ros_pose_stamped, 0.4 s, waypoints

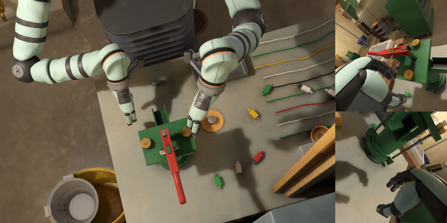R 422 -141 76, 0 -13 -99, 100 -1 0, 40, tips 13 13 104, 20 65 105, 6 65 105. L 562 47 273, 0 0 -100, -78 62 0, 44, tips 13 -10 105, 20 -66 106, 5 -67 105. Base. Camera 879 -21 1303, -33 0 -94, 26 96 -9
right_pose: {position: {x: 0.4223, y: -0.1407, z: 0.0758}, orientation: {x: 0.710, y: 0.701, z: -0.047, w: 0.047}}
right_gripper: {position: 0.0397}
right_thumb: {thumb_x: 0.0126, thumb_y: 0.0127, thumb_z: 0.1045}
right_index: {index_x: 0.0200, index_y: 0.0654, index_z: 0.1053}
right_middle: {middle_x: 0.0057, middle_y: 0.0647, middle_z: 0.1052}
left_pose: {position: {x: 0.5625, y: 0.0466, z: 0.2735}, orientation: {x: -0.433, y: 0.901, z: 0.002, w: 0.001}}
left_gripper: {position: 0.0441}
left_thumb: {thumb_x: 0.0130, thumb_y: -0.0102, thumb_z: 0.1046}
left_index: {index_x: 0.0197, index_y: -0.0662, index_z: 0.1056}
left_middle: {middle_x: 0.0054, middle_y: -0.0675, middle_z: 0.1053}
base: {forward: 0.0000, left: 0.0000, turn_left: 0.000}

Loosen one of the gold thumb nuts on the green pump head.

right_pose: {position: {x: 0.4785, y: -0.1614, z: 0.1564}, orientation: {x: 0.732, y: 0.678, z: -0.040, w: 0.041}}
right_gripper: {position: 0.0307}
right_thumb: {thumb_x: 0.0126, thumb_y: 0.0164, thumb_z: 0.1040}
right_index: {index_x: 0.0200, index_y: 0.0624, index_z: 0.1048}
right_middle: {middle_x: 0.0057, middle_y: 0.0615, middle_z: 0.1047}
left_pose: {position: {x: 0.5656, y: 0.0317, z: 0.2762}, orientation: {x: -0.213, y: 0.977, z: 0.001, w: 0.000}}
left_gripper: {position: 0.0144}
left_thumb: {thumb_x: 0.0147, thumb_y: -0.0378, thumb_z: 0.0976}
left_index: {index_x: 0.0192, index_y: -0.0517, index_z: 0.1028}
left_middle: {middle_x: 0.0049, middle_y: -0.0534, middle_z: 0.1020}
base: {forward: 0.0001, left: -0.0001, turn_left: 0.000}
